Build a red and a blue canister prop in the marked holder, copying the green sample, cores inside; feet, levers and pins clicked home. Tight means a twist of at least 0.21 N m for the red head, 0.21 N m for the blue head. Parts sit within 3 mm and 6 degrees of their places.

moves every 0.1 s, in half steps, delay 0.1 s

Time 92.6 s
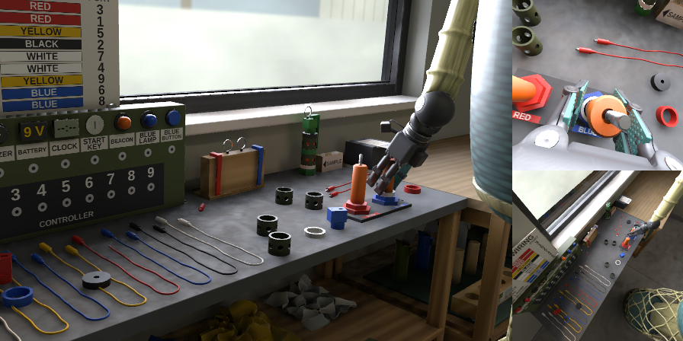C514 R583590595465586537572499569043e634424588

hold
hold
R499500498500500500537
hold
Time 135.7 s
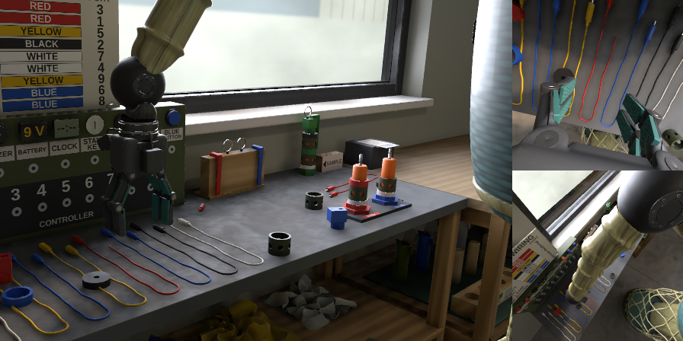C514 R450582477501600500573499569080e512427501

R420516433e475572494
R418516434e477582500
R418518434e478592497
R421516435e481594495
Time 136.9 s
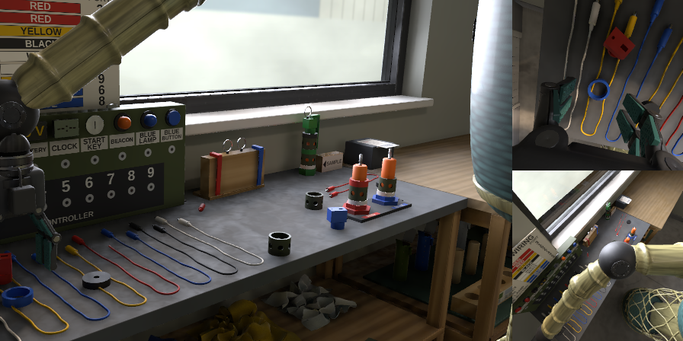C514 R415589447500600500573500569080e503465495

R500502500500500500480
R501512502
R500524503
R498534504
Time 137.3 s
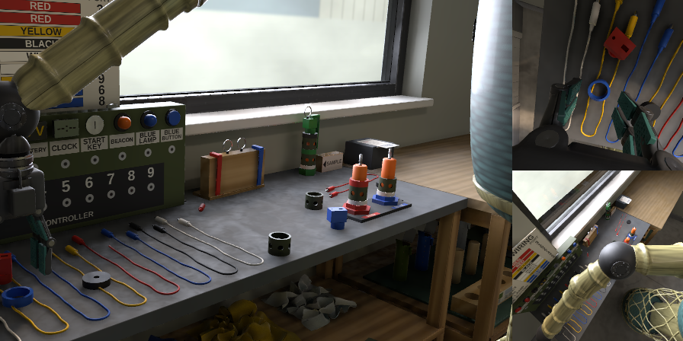C514 R415591448500600500573500569060e503467495

R500536503
R501530502
R500518500
R502510499
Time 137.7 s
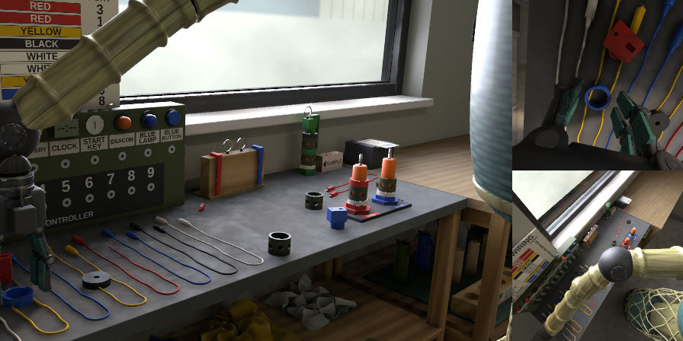C514 R415598448500600500573500569060e503472493

hold
hold
R500500500500498500460
R500500500500498500460
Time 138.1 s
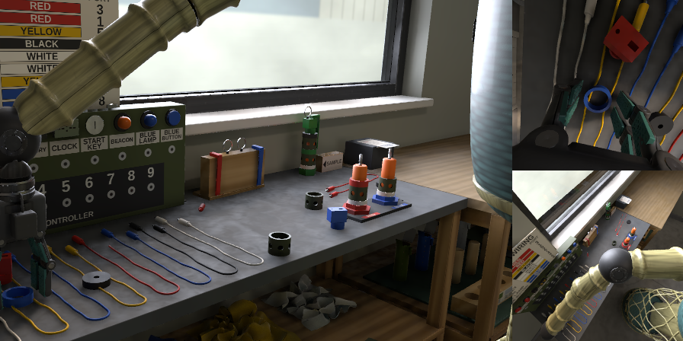C514 R415599448500600500572500569059e503472493

R500498500500500500460
R500498500500500500460
R502496499500500500490
R503480500500500500490e500484510
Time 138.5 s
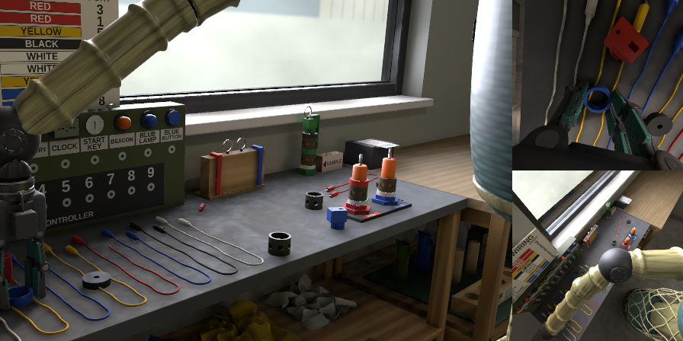C514 R415598448500600500572500569041e503472493

R508462507500500500490e505466519
R530456525e511446540
R553458545e520432561
R572470560e528428572
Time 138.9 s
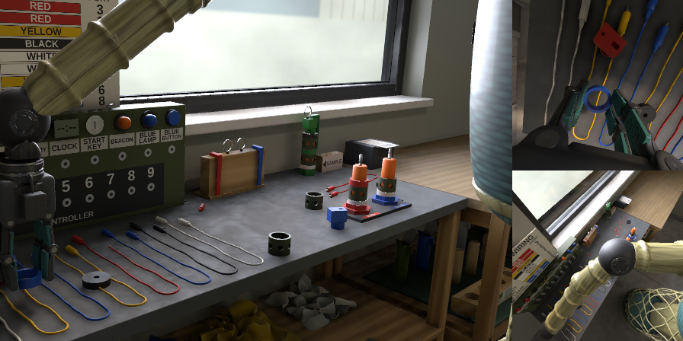C514 R421591453500600500572500569041e505461501

R581476568e534430575
R585482570e537438573
R585482570e539442569
R586482567e541446565
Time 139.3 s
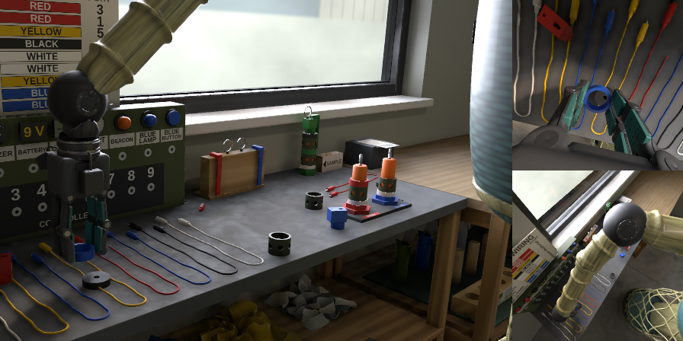C514 R439586469499600500572501569041e513446517

R584480569e544446562
R585482570e547448560
R584482569e549448556
R584482569e550452555
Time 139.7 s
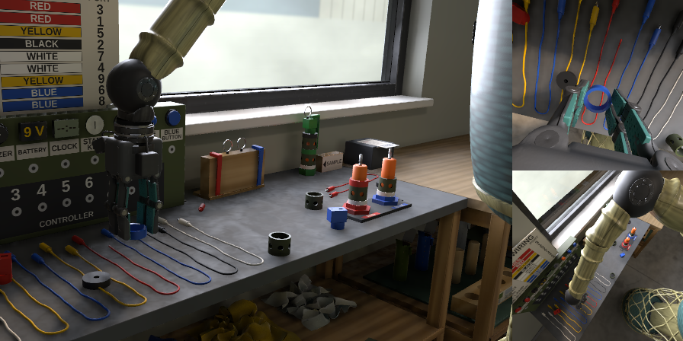C514 R457582484499600500572501569041e523433530

R584480569e553456555
R585482570e556454552
R583482570e557458550
R584482572e559460550
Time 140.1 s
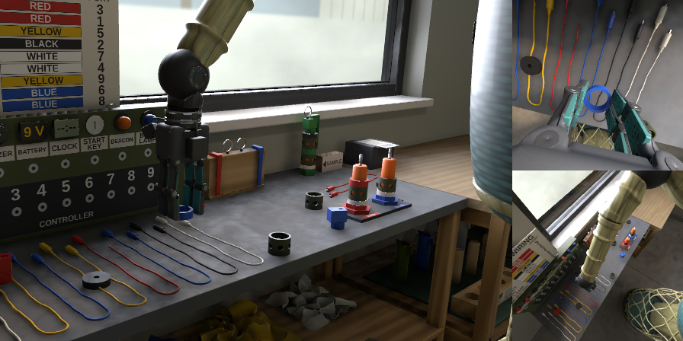C514 R475577499499600500572501569041e535423541

R584482569e561464549
R584480569e565464548
R584482569e569466545
R584482569e573466545
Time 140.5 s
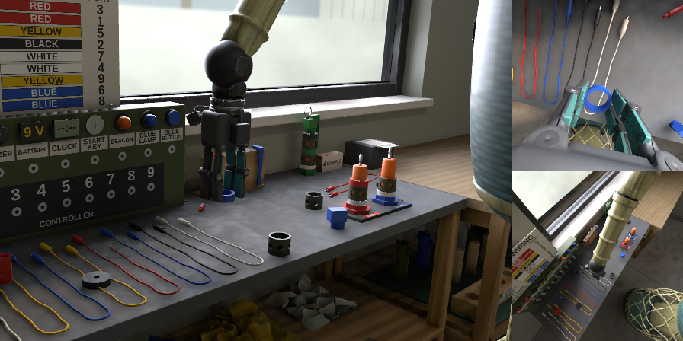C514 R493573515500600500572501569041e549415552

R584480569e576470545
R584480569e577474544
R581482568e580476541
R581482568e585478540
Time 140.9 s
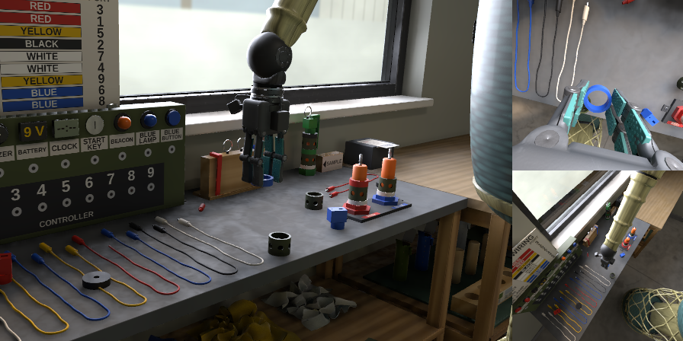C514 R511569530500600500572501569041e566409561

R583482567e588478538
R584480569e594480536
R584480569e600482534
R584482569e603486531
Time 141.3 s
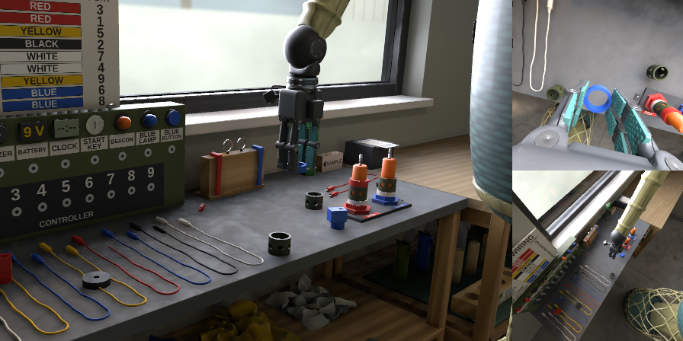C514 R529565546500600500572501569041e588404570

R583482567e602488527
R583482567e607490523
R581482568e608492517
R581482568e609496513
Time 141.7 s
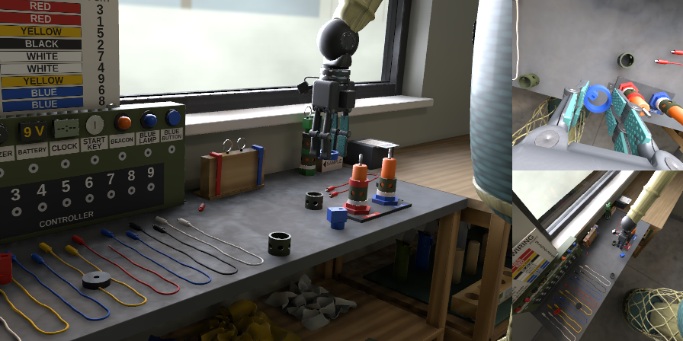C514 R547561561500600500572501569041e612403576

R580486567e604500510
R580492567e602504507
R581498568e596508503
R584500572e597510500
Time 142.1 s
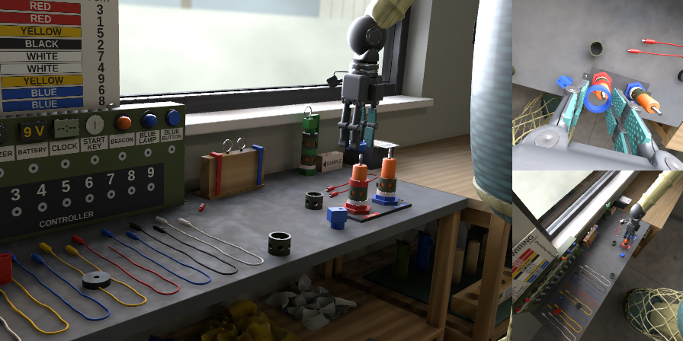C514 R565559576500600499572501569041e636404578

R583500570e592512497
R575498563e579510494
R563498555e562508492
R545500541
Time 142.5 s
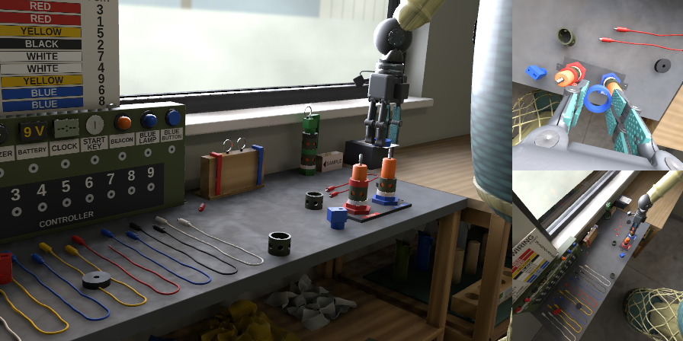C514 R581559590500600499572501569041e655407577

R528500526
R514498515
hold
hold
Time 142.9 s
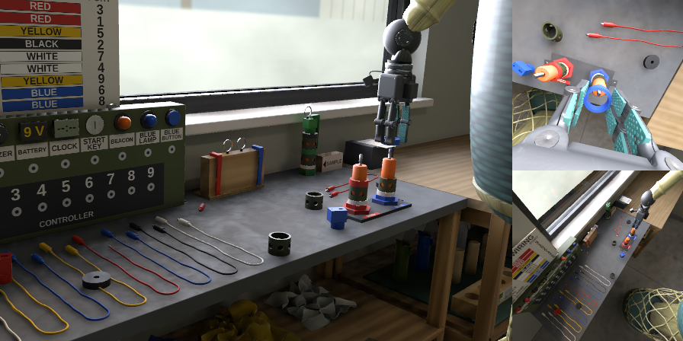C514 R585560594500600500572500569041e658407577

hold
R500518497
R502536496e490524516
R500542497
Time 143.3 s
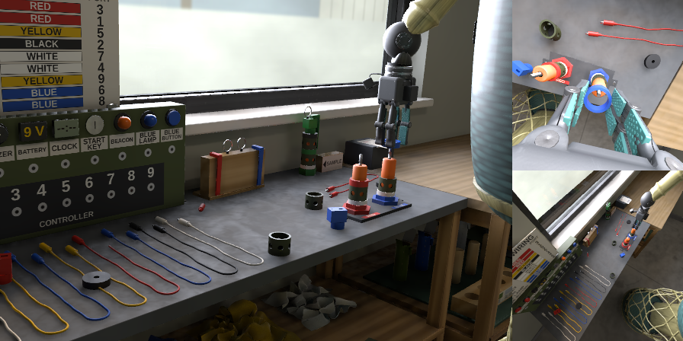C514 R586563593501600500572500569041e656410578

R500540500
R499536498
R499532498e490524513
R500538497e490530516
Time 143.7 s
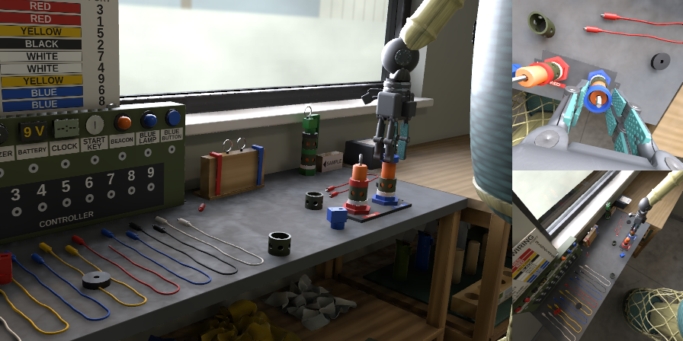C514 R586572594501600500572500569041e652415582

R500548497
R499542498
R499528498
R500512497
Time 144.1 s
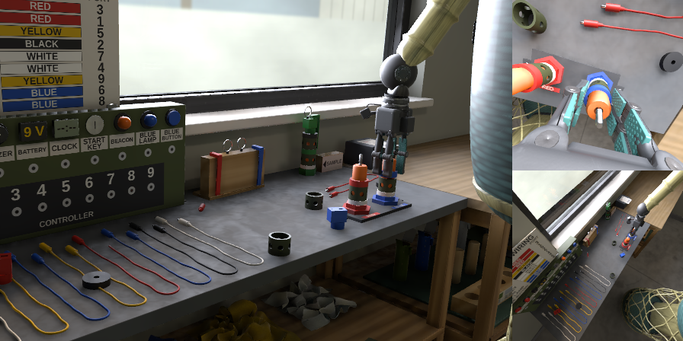C514 R585581594501600500572500569041e648420585

hold
hold
hold
R500500500
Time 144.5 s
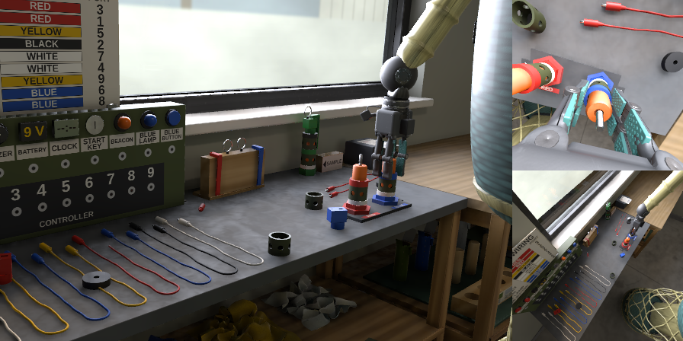C514 R586581594500600500572500569041e648420585

hold
hold
R499500498
hold
hold
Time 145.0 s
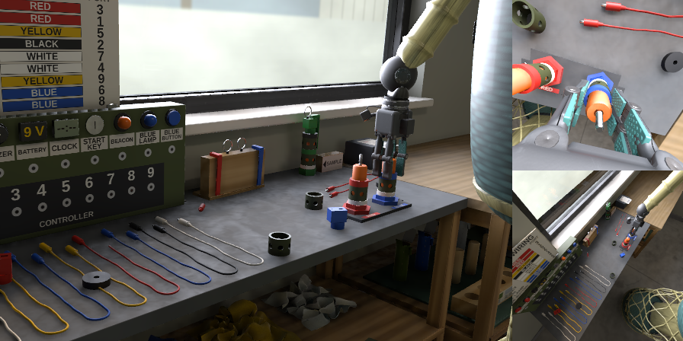C514 R585581594500600500572500569041e647420585

hold
hold
R500500500500500500539
hold
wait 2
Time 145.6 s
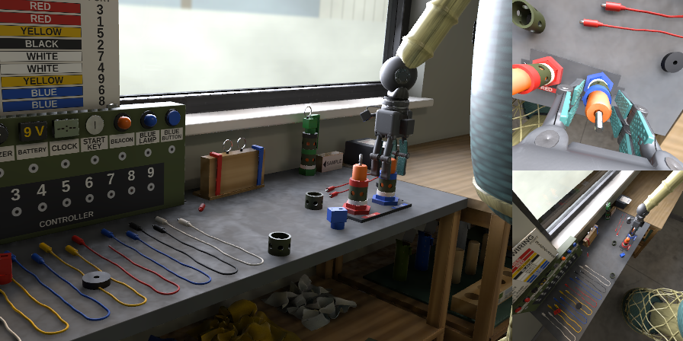C514 R586581594500600500572500569078e648420585

R498494497
R492476496500502500500
R485454494500506500500e512470486
R475430491500508500500e514460479
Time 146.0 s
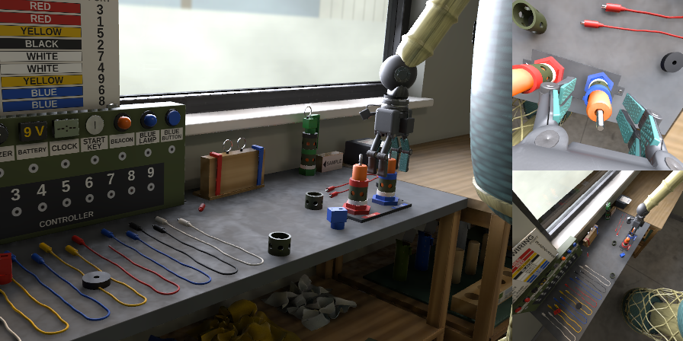C514 R585578594500600500573500568080e649417583

R470420491500508500500e513452475
R463436488500510500500e496462482
R453462489500512500500e474478493
R439492487499516498500e445494505
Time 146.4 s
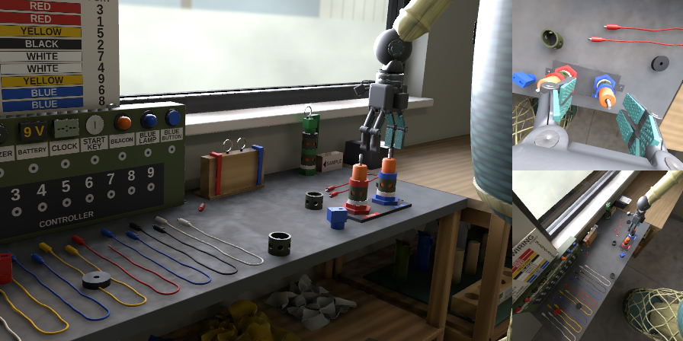C514 R578563591500600500578500563080e647409580

R429518484499520498500e420508514
R421542483500522500500e398520519
R416558480501522502500e382530518
R414566478501524502500
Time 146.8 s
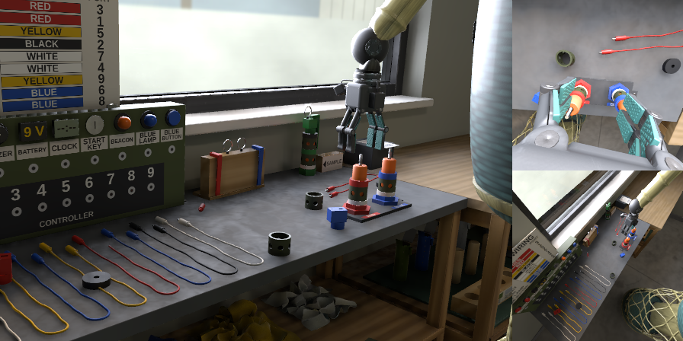C514 R562569588501600500586499550080e625413583

R418566480500524503500
R427562481500520503500
R439550484500516503500
R453536489500512503500e443530499
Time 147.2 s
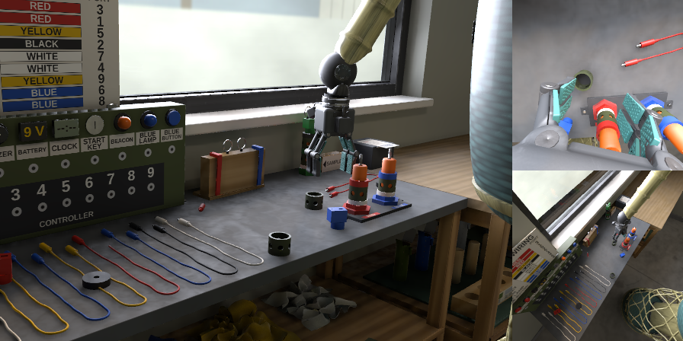C514 R545583583501600500593499536080e602421583

R471522492501508502500e466518499
R486510495501504502500
hold
hold
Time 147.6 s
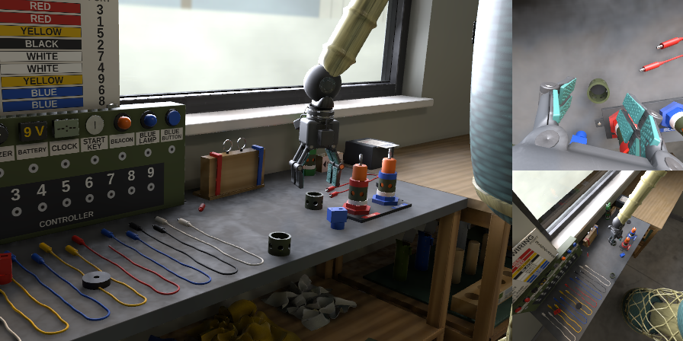C514 R539587582500600500595500531080e597424583

hold
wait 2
R503500500
hold
hold
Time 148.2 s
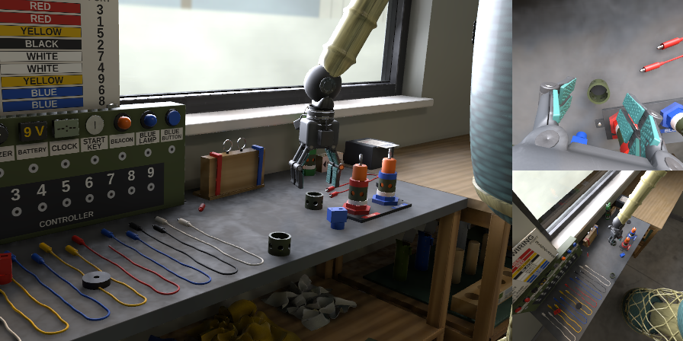C514 R540587582500600500595500531080e597424583

R499500498500500500480
R500512500
R504524502
R504534502
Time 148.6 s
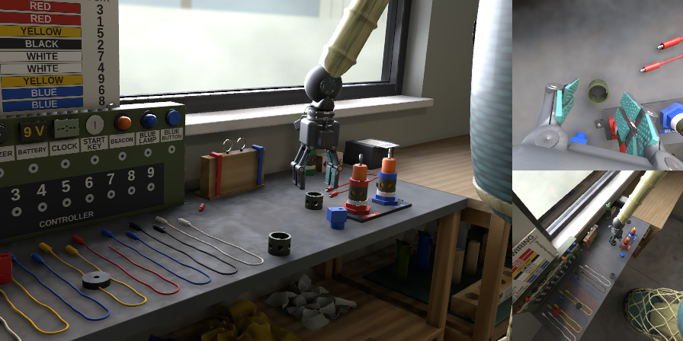C514 R540589582500600500595500531060e596425583

R501536502
R500530500e488524504
R499518498
hold
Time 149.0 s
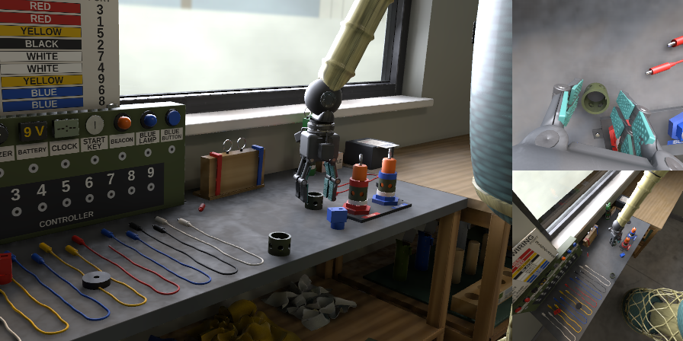C514 R540596583500600500595500531060e593430584

R499500498
hold
hold
hold
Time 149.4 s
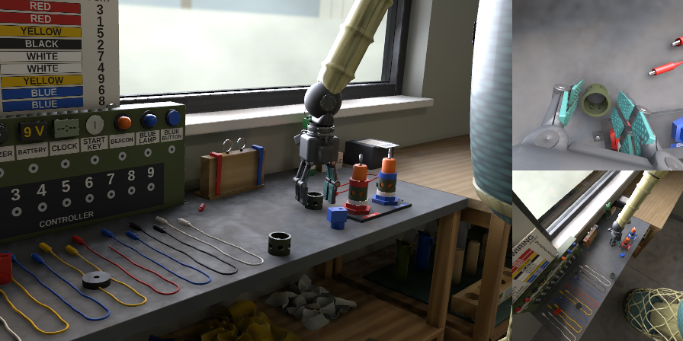C514 R540597582500600500595500531060e592430584

hold
R500500500500500500460
R500500500500500500460
R500498500500500500460
R499498498500500500460
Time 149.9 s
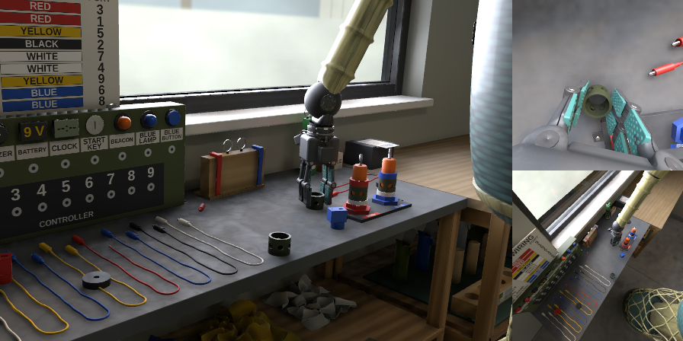C514 R540597583500600500595500531041e592430584

hold
hold
R502488499
R502470499
R506446495500496500500e533462497
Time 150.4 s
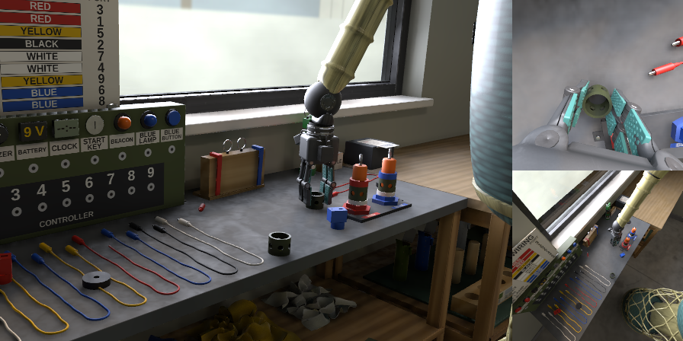C514 R540595583500600500595500531040e594428584

R515424490500492500500e555448495
R524412489499488498500e567438491
R529406485499484498500e574438488
R534408481499480498500e583440486
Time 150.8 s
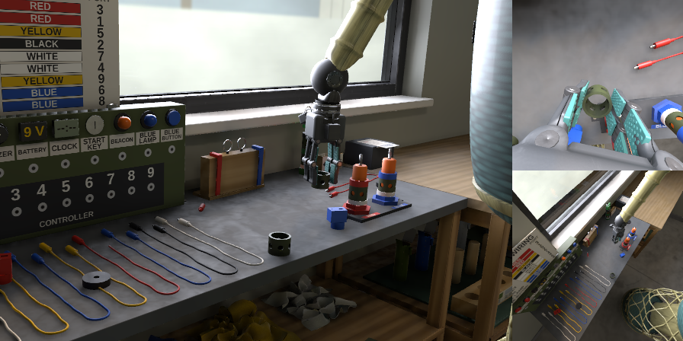C514 R544579581499600500593501537040e607415582

R538412480500478497500e587444485
R544424478500476497500
R547440479499476498500
R547462479499474498500
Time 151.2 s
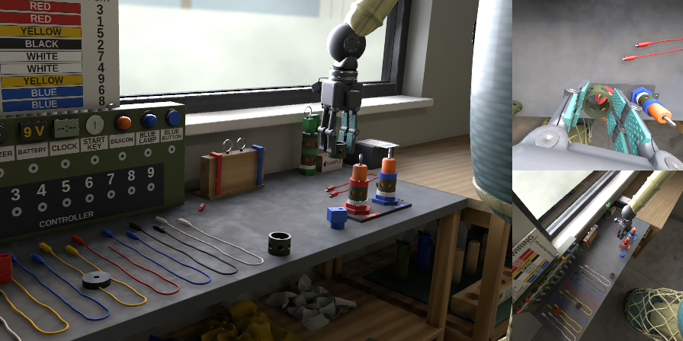C514 R553561577499600500585500553040e625404578

R547484479499474498500e551490493
R541498481499478498500e536498497
R529502485500484500500e524500499
R518502491500490500500e513500500
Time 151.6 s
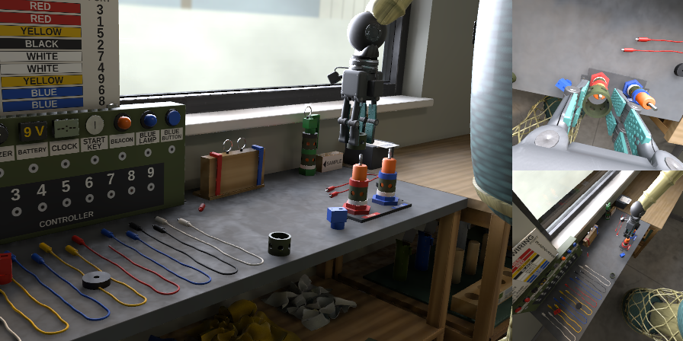C514 R563557574500600500575500567040e634403577

R506500495e504500499
hold
hold
hold
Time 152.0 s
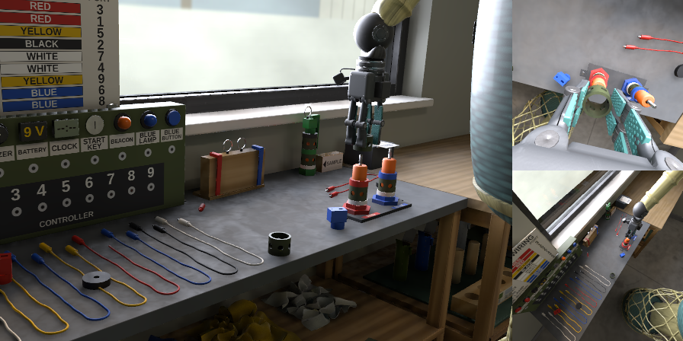C514 R564558573500600500573500569040e635402577

R502514503
R504532505e484518512
R502540503e478524514
R501540502e475524514
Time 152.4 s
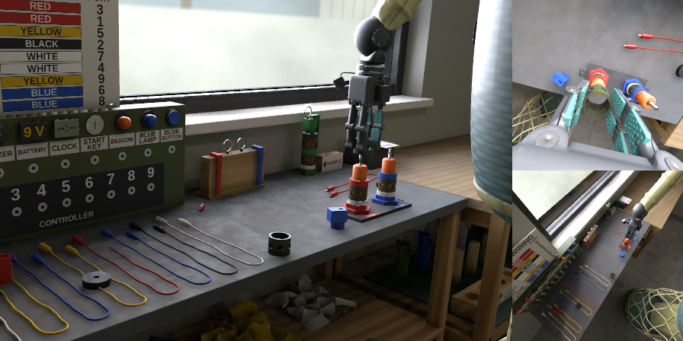C514 R565562573500600499573500569040e632406579

R500532500e477520510
R499526498e481516508
R500528497e479518509
R502536499e479522512
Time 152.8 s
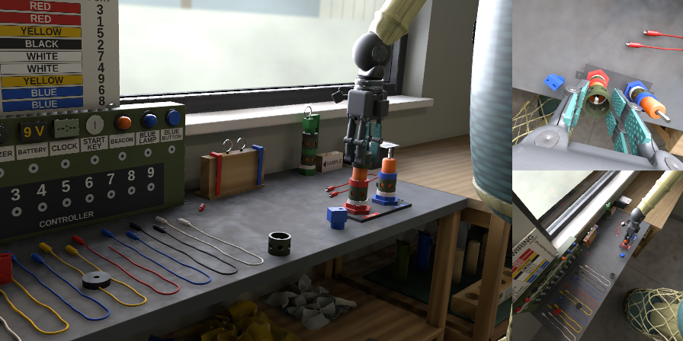C514 R564569574500600500573500569040e627410581

R502532499e480522510
R502524499e485516507
R502512499e492508503
R502502499502500499500e498504501
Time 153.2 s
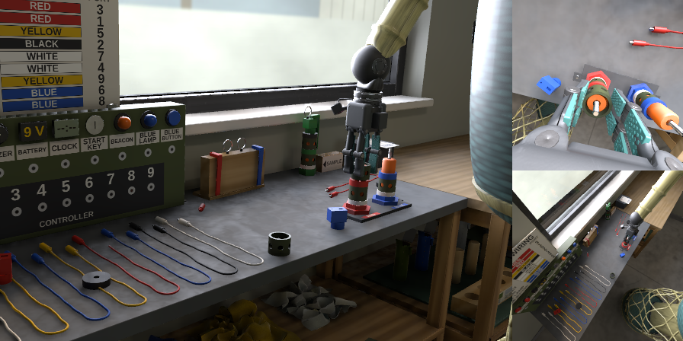C514 R564575574500600500573500569040e624413583

Re498504501
hold
R502502499500500500539
hold
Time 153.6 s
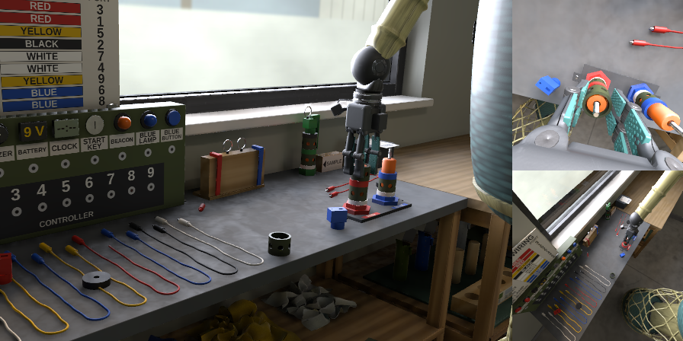C514 R564575574500600500573500569040e624413583

hold
hold
hold
hold
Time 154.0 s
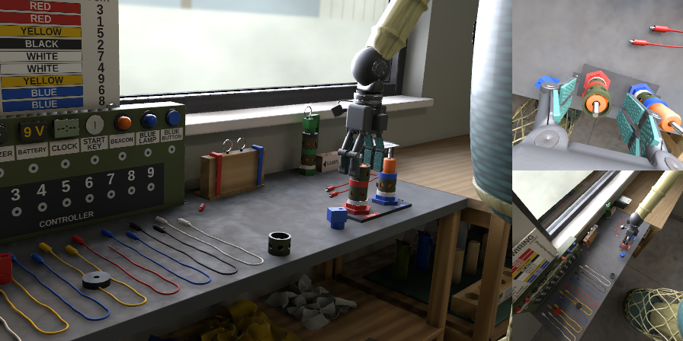C514 R565576574500600500573500569080e624413583

R499496498
R495478494
R490456487
R484440477e515462480
R477438467e510462480
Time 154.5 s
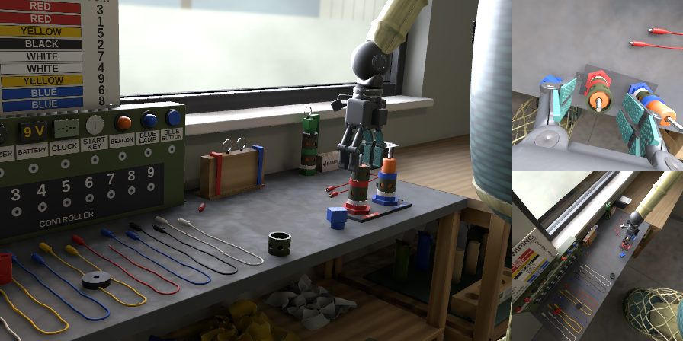C514 R563570572500600500573500569080e626408580

R467458455e479470483
R457486445e447484488
R447512432e415498492
R439526426e397510492
